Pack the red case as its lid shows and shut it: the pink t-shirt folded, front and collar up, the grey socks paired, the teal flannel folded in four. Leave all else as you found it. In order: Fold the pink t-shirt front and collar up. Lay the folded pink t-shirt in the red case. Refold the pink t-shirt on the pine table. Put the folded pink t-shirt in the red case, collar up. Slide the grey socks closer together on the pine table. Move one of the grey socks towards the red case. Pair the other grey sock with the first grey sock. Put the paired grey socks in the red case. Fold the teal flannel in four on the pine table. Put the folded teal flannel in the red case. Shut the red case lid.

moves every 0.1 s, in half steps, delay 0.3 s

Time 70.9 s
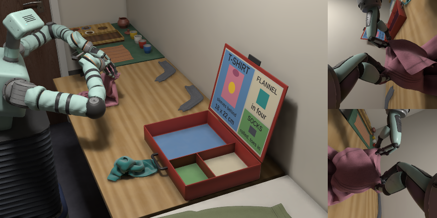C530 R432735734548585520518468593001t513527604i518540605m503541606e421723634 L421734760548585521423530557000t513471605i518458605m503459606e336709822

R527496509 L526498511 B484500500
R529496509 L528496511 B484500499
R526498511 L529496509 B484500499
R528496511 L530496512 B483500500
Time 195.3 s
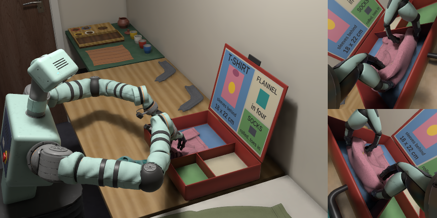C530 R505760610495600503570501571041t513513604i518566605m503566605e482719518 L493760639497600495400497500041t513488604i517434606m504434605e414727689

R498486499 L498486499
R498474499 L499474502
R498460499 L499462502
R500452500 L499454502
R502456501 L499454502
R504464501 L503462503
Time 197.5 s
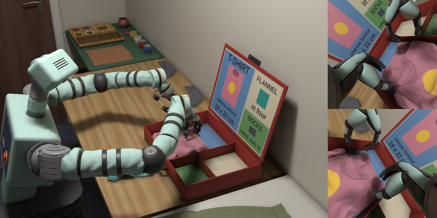C530 R522746618492600501570505571040t513513604i518565605m503566605e483712532 L509746648494600494400494500040t513487604i517434606m504435605e423718682

R537516508500512494500t501510498i500494499m500497499 L532526519503504497500t500492499i500504500m500503500
R539520508500512494500t500501500i500498500m500498500 L534530521505504495500t500499500i500501500m500501500
R538522506500514494500t500506499i500496499m500497499 L532532521505504495500t500494499i500505499m500502499
R534522505500514494500t501514497i499491498m500494499 L528530518505504495500t500502500i500499500m500499500
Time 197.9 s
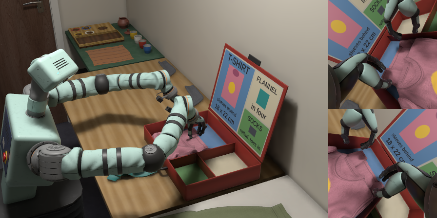C530 R528748619494600501575504565032t513517604i518562605m503561605e483714537 L515750652496600495400496503030t513482604i517440605m504440605e425720678

R526522503500514494500t500498501i500501501m500500501 L522528512505504495500m500499500
R516524500500512494500t499494501m500502501 L513524507503504495500t500503501m500499501
R507526498499508496500 L503522503
R502526494e498510506 L498522499
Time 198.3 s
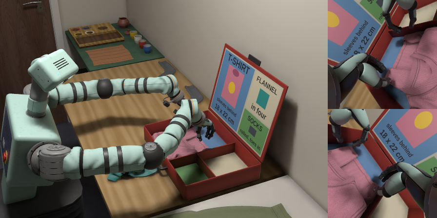C530 R537754621498600501582501558015t514528603i517554604m503556604e482716543 L522758656498600499400498506025t513479604i517443605m504441605e428723673

R497528495501502498500 L496524499
R497532495501504498500 L496522499
R499532496 L496518499
R499528496500502500500 L496516499
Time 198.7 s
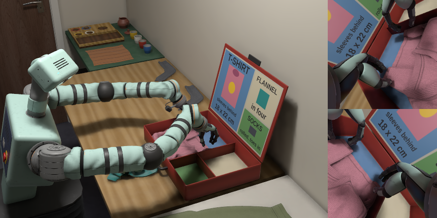C530 R539761621500600500585500553027t513520604i518559606m503559605e481718543 L524764657500600500400500507028t513481605i517441605m504440605e428726672

R497520495500502500500 L496512499
R497512497 L497508497
R496504501500496500500 L497502495
R495500505500490500500 L500498494
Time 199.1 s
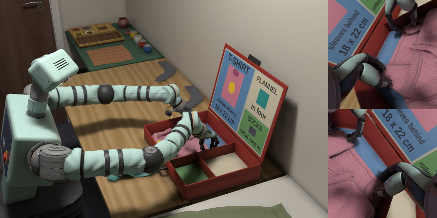C530 R539768620500600500586500551027t513519604i518559606m503559605e481722543 L524769657500600500400500507028t513481605i517441605m504440605e428728672

R494498509500484500500 L501496490
R491498512500482500500 L502496486
R490496516500480500500i500501499 L503498482
R489496518500478500500 L503498480
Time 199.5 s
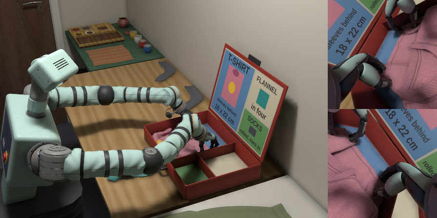C530 R539769621500600500583500556027t512519604i518559606m503559605e481722543 L524770656500600500400500507028t513481605i517441605m504440605e428728670

R489496518502480501500t501500501i500501500 L503496482
R490496514501482498500 L504496485
R492496508501484498500 L502496486
R495496505500486500500t501500500 L499496489
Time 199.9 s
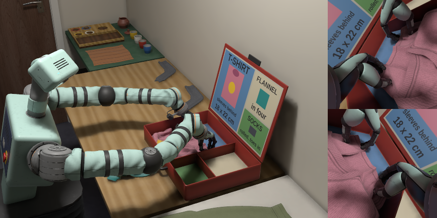C530 R537769624500600500573500568028t512519604i518560605m503559605e480723546 L526770652500600500400500507028t513481605i517441605m504440605e430728667

R495496503 Li501499500
hold
hold
hold
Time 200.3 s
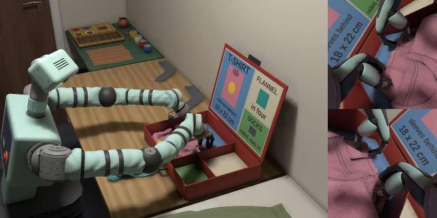C530 R537769626500600500565500576029t513519605i518560605m503559605e480724547 L527770650500600500400500507028t513481605i517441605m504440605e431727666

hold
Rt501501499 Li500499501
R494498498
hold
R497496497
Li499499500
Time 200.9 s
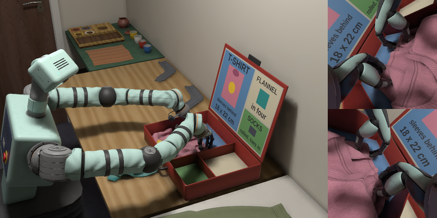C530 R536769627500600500565500576028t513519604i518560605m503559605e480724547 L527770650500600500400500507028t513481605i518440606m504440605e431727666

Rt499500500
Rt499501501i500497500m500497500 Lt500497500i500505500m500503500
R494498498t499503501i500495500m500495500 L494500500t500494500i500507500m500505500
R495500497t500504500i500495500m500495500 L492502500i500507500m500506500
R495500495t500505500i500495500m500495500 L490502499t500495500i500508499m500506500
R493500494t500505500i500494500m500495500 Lt500495500i500509499m500506500
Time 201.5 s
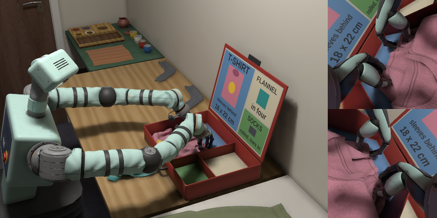C530 R536770626500600500565500576025t513520605i518558605m503557605e480724547 L527770650500600500400500507024t513479605i518443606m504442606e430727666

Rt500505500i500494500m500495500 L491502502t500494499i500508499m500506499
R495500497t500505500i500494500m500495500 L491500502t500494499i500507499m500507499
R495500497t500506500i500494500m500495500 L492500500t500494500i500506500m500506500
R495500495t500506500i500493500m500495500 L492500500i500505500m500505500
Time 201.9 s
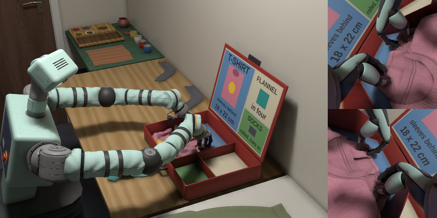C530 R535770626501600500565500576014t513525605i518551606m503551605e480724546 L525770650500600500400500507012t513474605i518451606m504448606e430728667

R495500495t500507499i500493499m500494499 L492500500t500495500i500506499m500506500
R495500495t500508499i500492498m500494500 L492502500t500494500i500506498m500506500
R495500495t500508499i500493498m500495500 L492502500t500494499m500506499
R495500497m500495500 L492500500t500493499i500503499m500507499
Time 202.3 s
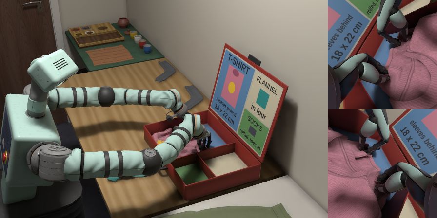C530 R535770625501600500565500576003t513529605i518545606m503545605e480724544 L524770650500600500400500507001t513469605i518457606m504454606e429729669

R495500497t501517494i498488495m501494497 L492500500t500493499m500501499
Rt504531484i496478489m501489493 Lt500493499m500500499
Rt506541474i495471483m501485490 Lt502482493i498510495m501508496
Lt504470484i497519490m501513494
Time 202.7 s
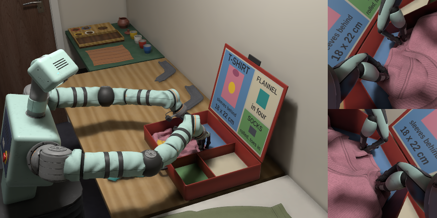C530 R534770624501600500565499576000t513532606i519543606m503542606e481724543 L524770650500600500400500507000t512466605i518459605m503458606e428729670

Lt506461474i496525484m501517491
Lt508465476
hold
R496498499 Li497522486
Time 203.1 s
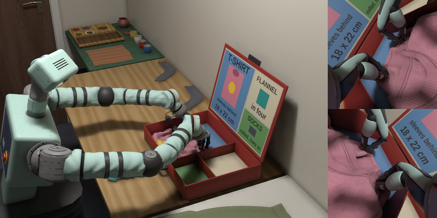C530 R534770624501600500565499576000t513533605i518543606m504541606e481724543 L523770650500600500400500507000t511459603i518462604m504461605e428729670

R496492499501500498500 L496490501501500498500
R495482497503500497500 L494480498503500497500
R491466496503500497500 L490466497503500495500t507468478
R489452495502500494500m501486491 L488452497502500494500
R489446493502500494500 L489446495502500494500
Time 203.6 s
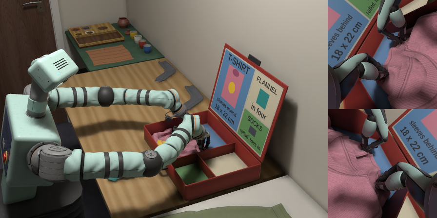C530 R534769624502600501565499576000t512533605i518542606m504541606e481724541 L523769650501600501400501507000t511458603i518463604m504461605e428729671

R489444493503498495500e505472489 L489444495502500494500i496522485e499474510
R491446494503500495500 L489446495502500494500
R491450494502500494500 L490450497503500495500t501505502i500496502m500497501
R491462496501500496500 L492464498503500497500
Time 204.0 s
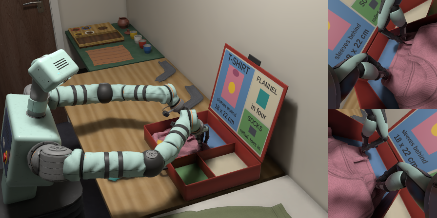C530 R533759623506600502565495576000t512533605i518542606m503540605e482719537 L522759650505600503400505507000t511458603i518463604m504461605e426725675

R492474498501500496500 L494474498501500496500m500498500
R496486499 L495486497
L496494499t502500499
Lt501499499i501500500
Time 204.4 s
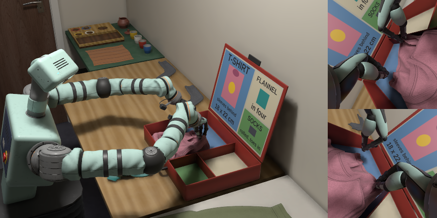C530 R532750622510599504565491576000t512533605i518542606m503540605e483715535 L521750649509599505401509507000t511461604i518460605m503458606e426721677

Lt501500499m499500500
Lt501502500i501499500
Lt500503500i501498501m499499501
Lt500502500
Lt500501500i501498501
hold
